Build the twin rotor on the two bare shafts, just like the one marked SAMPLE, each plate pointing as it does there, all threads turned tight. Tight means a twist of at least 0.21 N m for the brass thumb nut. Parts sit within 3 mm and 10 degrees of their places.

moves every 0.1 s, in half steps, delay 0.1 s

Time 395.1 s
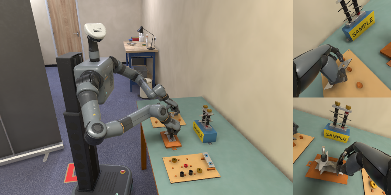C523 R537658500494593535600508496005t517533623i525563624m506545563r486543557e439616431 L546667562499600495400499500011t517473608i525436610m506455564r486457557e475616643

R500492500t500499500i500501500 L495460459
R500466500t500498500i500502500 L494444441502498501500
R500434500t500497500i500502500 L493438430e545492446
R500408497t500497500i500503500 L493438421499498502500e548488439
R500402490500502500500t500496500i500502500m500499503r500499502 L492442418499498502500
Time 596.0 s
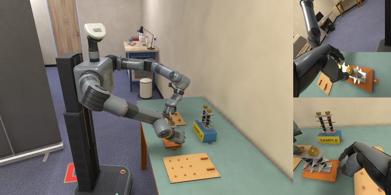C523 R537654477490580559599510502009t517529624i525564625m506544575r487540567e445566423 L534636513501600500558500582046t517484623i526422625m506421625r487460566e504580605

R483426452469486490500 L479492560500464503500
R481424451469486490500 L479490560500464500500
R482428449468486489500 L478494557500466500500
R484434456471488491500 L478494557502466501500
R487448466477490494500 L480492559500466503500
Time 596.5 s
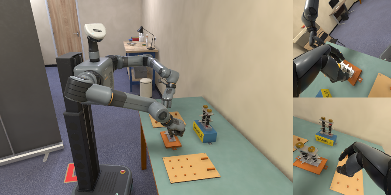C523 R533635463495595532599502512009t517529624i525564625m506544575r487540567e430557421 L528634529500600500527500596045t517484623i526422625m506422624r487460567e498576630

R492466478485494496500 L480492559499466502500e461470569
R498486490494496498500e492492501 L480494559500466500500
L481492557500466500500
R500500500500500500500 L481492557500466500500
R500502500 L482496553502470501500
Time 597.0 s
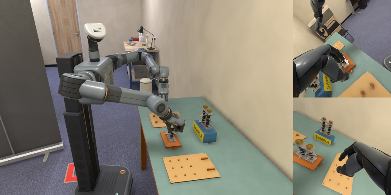C523 R532630459496597525599500515009t517529624i525564625m506544575r487540567e427556421 L522632545500600499494501600045t517484623i526422625m506422624r487460567e485568649

L486494543502476501500
L490496528502482501500
hold
hold
hold
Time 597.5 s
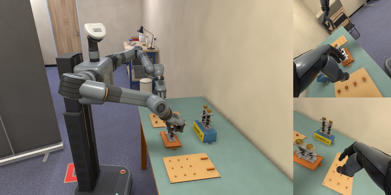C523 R533630459496597525599500515009t517529624i525564625m506544575r487540567e427556421 L520631552500600500481500598045t517484623i526422625m506422624r487460567e478565654

hold
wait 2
L499498502
hold
L499500502
hold
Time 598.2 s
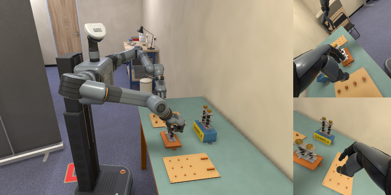C523 R533630459496597525599500515009t517529624i525564625m506544575r487540567e427556421 L520631552500600500481500598045t517484623i526422625m506422624r487460567e478565654

hold
hold
hold
hold
hold
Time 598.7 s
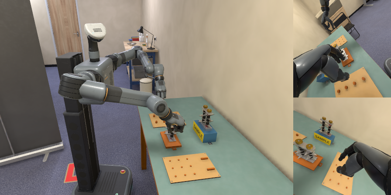C523 R533630459496597525599500515009t517529624i525564625m506544575r487540567e427556421 L520631552500600500481500598045t517484623i526422625m506422624r487460567e478565654

hold
hold
hold
hold
hold
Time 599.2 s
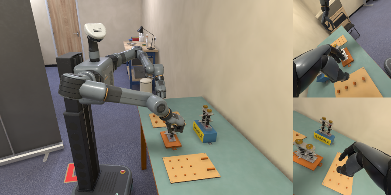C523 R533630459496597525599500515009t517529624i525564625m506544575r487540567e427556421 L520631552500600500481500598045t517484623i526422625m506422624r487460567e478565654

done
